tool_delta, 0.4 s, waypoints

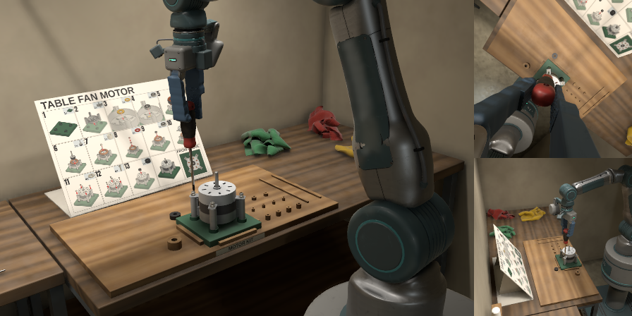R -100 304 1095, 0 100 1, 49 -1 87, 31. Base. Camera 579, -1 35 94, 100 2 0

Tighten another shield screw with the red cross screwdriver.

R509496495499500414491 B500501500
